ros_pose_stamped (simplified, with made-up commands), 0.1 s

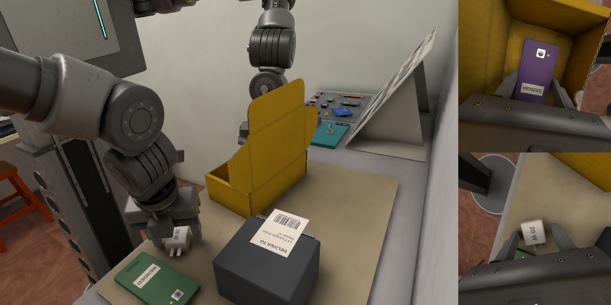R 436 -100 27, -14 21 -97, 83 56 0, 66. L 482 132 28, -4 -26 -97, -98 18 0, 65. Base. Camera 759 -339 404, -53 70 -48, 83 55 -11
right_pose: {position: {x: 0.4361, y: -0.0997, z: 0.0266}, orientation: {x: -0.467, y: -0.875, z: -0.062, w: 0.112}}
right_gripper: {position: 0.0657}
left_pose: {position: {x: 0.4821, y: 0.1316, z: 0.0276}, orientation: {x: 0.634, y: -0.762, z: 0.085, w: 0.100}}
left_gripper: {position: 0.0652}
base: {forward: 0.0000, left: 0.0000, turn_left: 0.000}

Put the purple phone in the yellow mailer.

right_pose: {position: {x: 0.4363, y: -0.0997, z: 0.0274}, orientation: {x: -0.463, y: -0.877, z: -0.061, w: 0.113}}
right_gripper: {position: 0.0337}
left_pose: {position: {x: 0.4822, y: 0.1317, z: 0.0274}, orientation: {x: 0.634, y: -0.762, z: 0.085, w: 0.100}}
left_gripper: {position: 0.0762}
